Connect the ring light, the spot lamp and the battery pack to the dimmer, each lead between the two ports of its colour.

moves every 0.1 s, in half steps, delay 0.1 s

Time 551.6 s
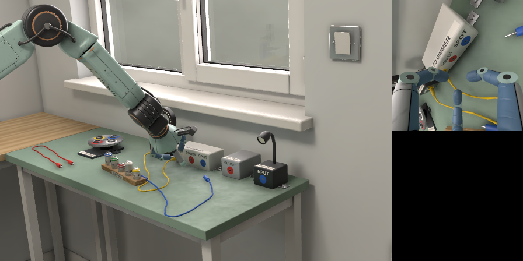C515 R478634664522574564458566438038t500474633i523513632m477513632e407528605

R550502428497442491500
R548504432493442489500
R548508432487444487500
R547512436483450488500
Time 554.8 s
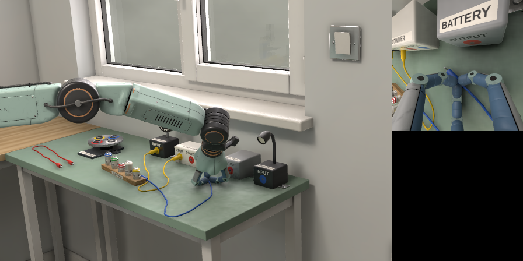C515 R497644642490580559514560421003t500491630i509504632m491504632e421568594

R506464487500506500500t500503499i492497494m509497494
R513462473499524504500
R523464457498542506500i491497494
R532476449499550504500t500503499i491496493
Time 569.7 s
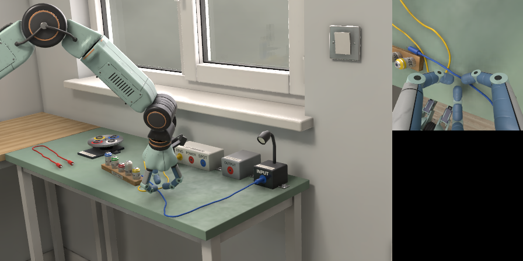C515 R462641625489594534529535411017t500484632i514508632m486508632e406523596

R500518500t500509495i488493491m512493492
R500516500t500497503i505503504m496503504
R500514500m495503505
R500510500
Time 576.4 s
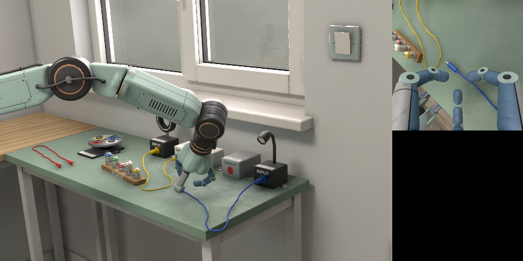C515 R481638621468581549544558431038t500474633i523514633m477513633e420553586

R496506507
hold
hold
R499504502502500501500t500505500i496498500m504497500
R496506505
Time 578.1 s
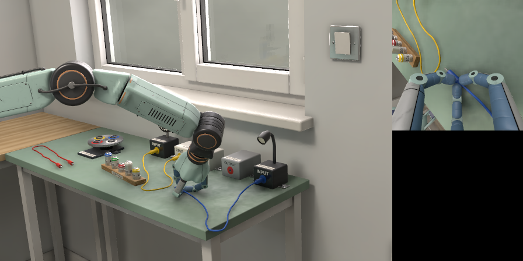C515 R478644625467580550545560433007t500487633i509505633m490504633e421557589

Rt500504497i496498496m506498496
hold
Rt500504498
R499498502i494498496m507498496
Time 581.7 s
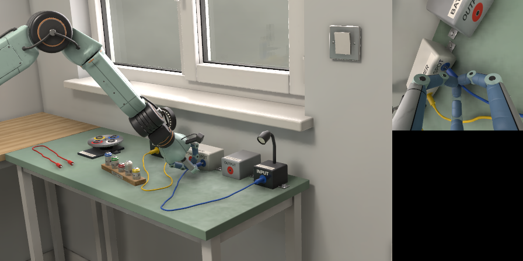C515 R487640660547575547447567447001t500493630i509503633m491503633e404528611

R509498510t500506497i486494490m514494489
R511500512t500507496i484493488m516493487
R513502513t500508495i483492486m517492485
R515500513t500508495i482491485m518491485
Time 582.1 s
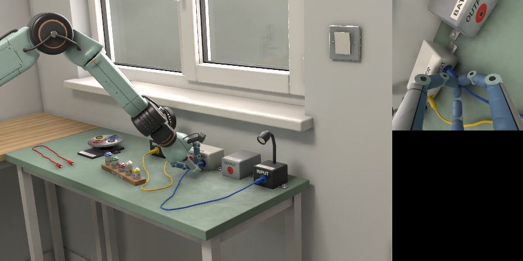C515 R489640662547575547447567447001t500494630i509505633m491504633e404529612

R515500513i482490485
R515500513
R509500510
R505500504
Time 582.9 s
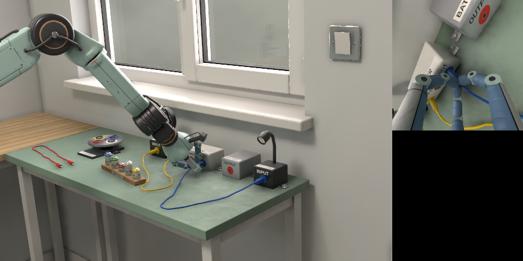C515 R489640663547574547448567447000t500494630i508504634m491504634e404529612

R497500497t500505497i486493489m515493489
Rt500507496i484492487m516492487
Rt500508494i483491485m518491485
hold
Rt500502497i490496490m511496490
Rt500490501i503504496m497504496
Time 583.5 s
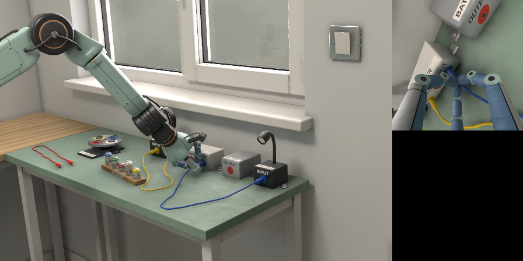C515 R489640662547574547448567447000t500493631i508503634m492503634e404529612

Rt500482502i513509498m487510498
R499500497t500483503i515511500m485511500
hold
Rt500496500i505503501m495503501
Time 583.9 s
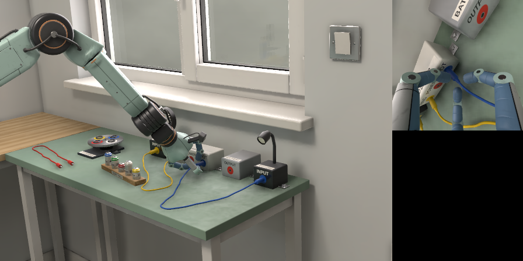C515 R489640662547574547447567447031t500476633i520512632m480511632e404529612

hold
hold
hold
R498500499
R494494494
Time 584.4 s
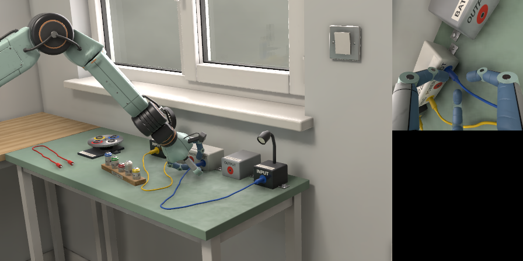C515 R489640662547574547447567447037t500474633i523513633m477513633e404529612

R489484490
R477462492500504500500
R464444501501510503500
R437450519501522511500
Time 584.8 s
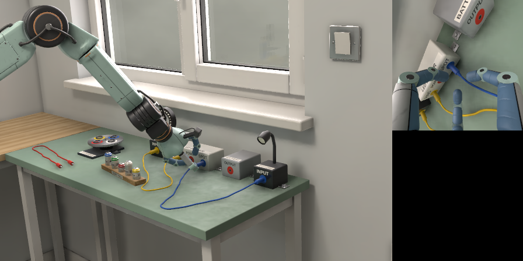C515 R485634660548574546446567449037t500474633i523513633m477513633e402524611

R415468533498534518500
R431484530497532516500
R458496519497520509500
R470502513497514508500
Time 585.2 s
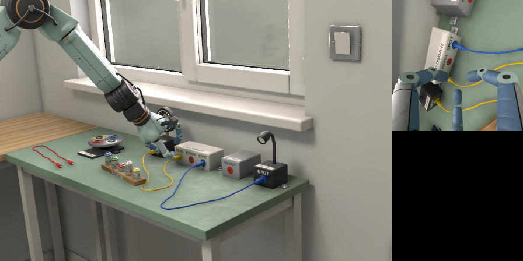C515 R471628666549580535430560461037t500474633i523513633m477513633e391513615

R468502513499514508500
R467500510499514508500
R469498511498514506500
R473500512499514504500
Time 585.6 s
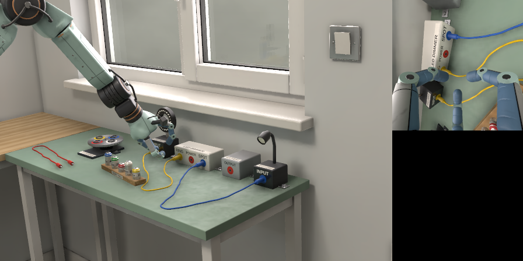C515 R463627668548583529422555470037t500474633i523513633m477513633e386510618

R451500521497526508500
R415500535498542512500
R392498544496552513500
R388498545494554511500
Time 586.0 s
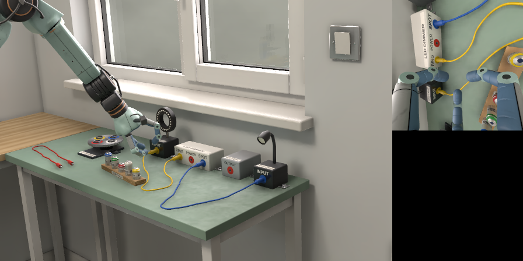C515 R447627675548587513413549492037t500474633i523513633m477513633e377508625

R388502545495556509500
R388502545496556507500
R387502547494556504500
R387502547493556502500
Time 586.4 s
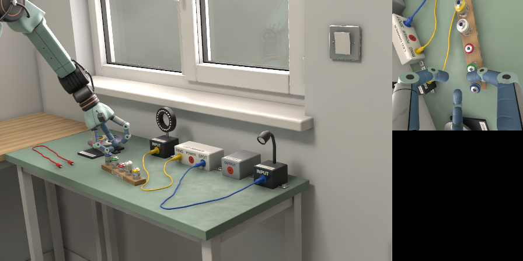C515 R426627683546589493414546524037t500474633i523513633m477513633e369509633

R388506545494554500500
R388506545492556497500
R390508545491556495500
R390512545492556493500
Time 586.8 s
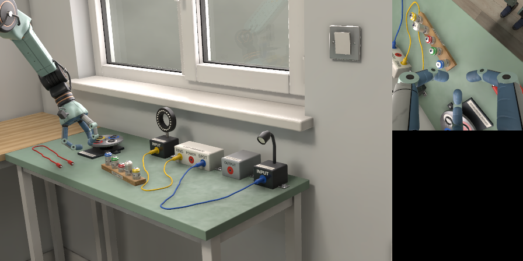C515 R398628694539586467436551557037t500474633i523513633m477513633e357520649

R395522543492548493500
R398536540489538494500
R420544530491524497500
R451548519
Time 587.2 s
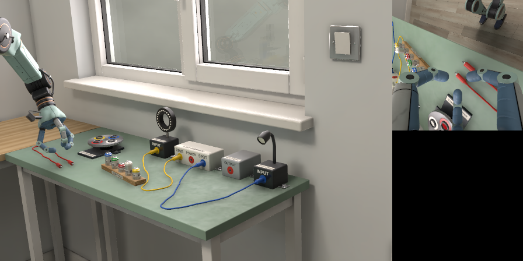C515 R378633701531582452456558569037t500474633i523513633m477513633e350532659

R480534508
R495514503500500500500
hold
hold
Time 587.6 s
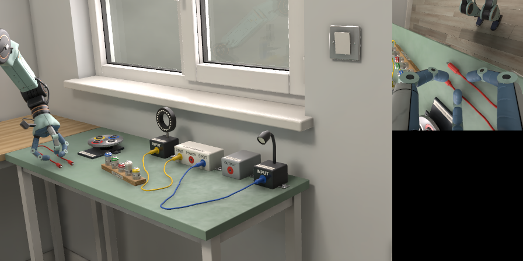C515 R374639703531581450458559569037t500474633i523513633m477513633e347540663

hold
hold
R501504496t500506500i496498500m505497500
R503506492
R506510487500498500500t500505500i496497500m505497500
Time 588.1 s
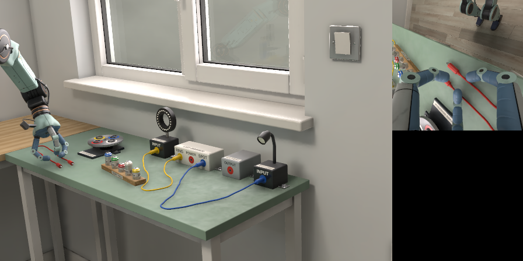C515 R374640703531581450458559569032t500477633i521512633m479512633e347540663

R507512485t500503500i496497500m505497500
R507512485t500503500i496497500m505497500
R506510489t500503500i495498500m505497500
R502510494t500503500i495498500m505497500
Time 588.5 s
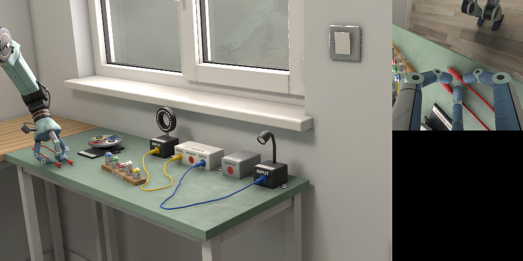C515 R375642700531581450457559569020t500481633i516509633m485508633e348539662

R501512498t500504500i495498500m505497500
R501510498t500504500i496497500m505497500
R500508500t500504500i496497500m505497500
Rt500505500i496497500m505497499
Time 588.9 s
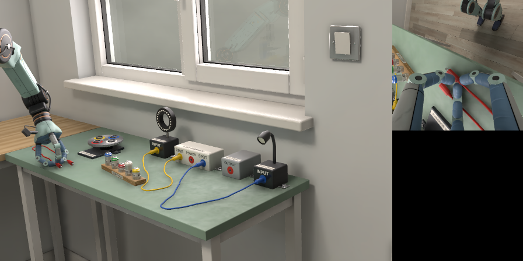C515 R376644699531581450457559569009t500486633i511506633m491505633e348539663

Rt500500499i495498500m501500499
Rt500502498i497499497m504498496
Rt500504497i494498495m507496495
Rt500505498i494498495m508496495
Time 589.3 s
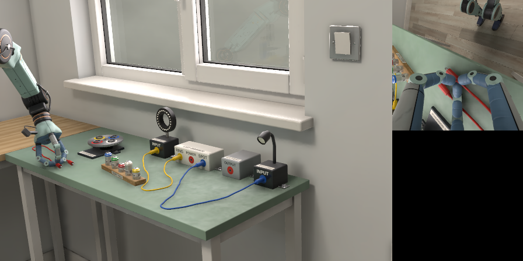C515 R376644699531581450457559569006t500487632i510504633m492504633e348540663

hold
Ri492497495m509496494
Rt500502499i491497494m510496493
R501494498t500503499
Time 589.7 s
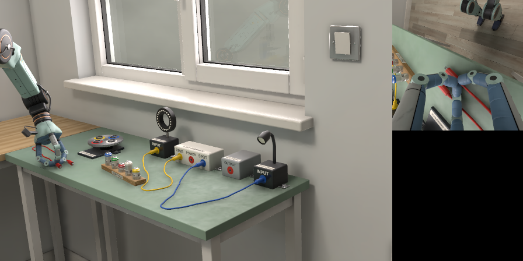C515 R376644699531581450457559569002t500491630i510503633m492502633e349540663

R503486497i490496493m511496492
R509474492i490497494
R516468482
R534468461497500501500
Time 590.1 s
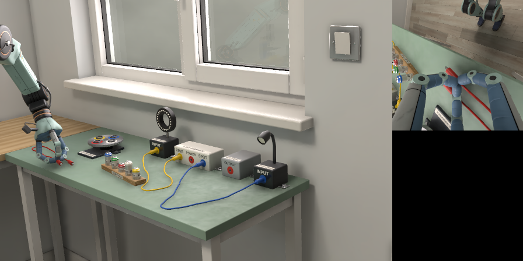C515 R377640698531581450457559569002t500492630i510503633m492502633e349537662

R553472444496498505500
R565480433497488509500
R571486427498476512500
R572490425502468513500t500503499i489496493m512495492
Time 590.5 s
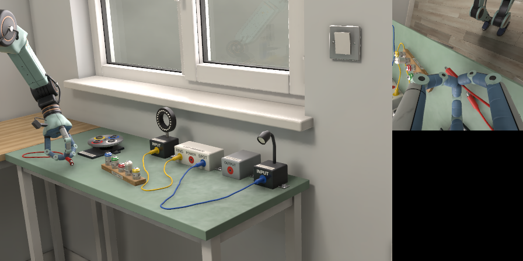C515 R391635683531582452447557563002t500492630i509503633m492502633e357523652

R572494423504466514500t500504498i488496492m513495491
R570496422504466514500t500505497i487495490m514494489
R570496424504466512500t500506497i486495490m515494489
R572496425505468510500
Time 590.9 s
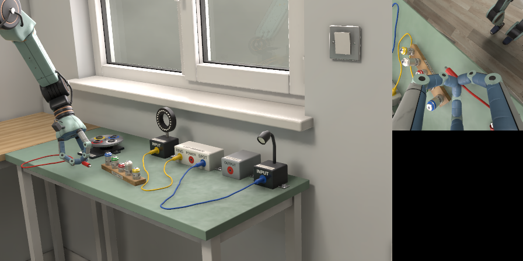C515 R404634668532587462429549550002t500492630i509503633m492502634e363514642

R570498424505470510500
R560498436506476508500t500506496i486494489m515493488
R546498450504482506500t500505497i488495491m514494490
R523498474502490501500t500504498i489496492m513495491
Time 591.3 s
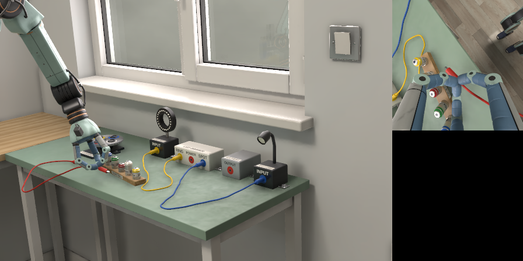C515 R418634653532591473416541537001t500492631i509503634m492502634e370506629

R507500492m512495491
hold
R500500500500500500500
hold
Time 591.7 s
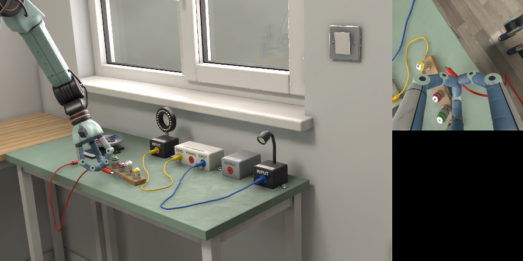C515 R420634651533591474415541534001t500492631i509503634m492502634e371505627

hold
hold
hold
hold
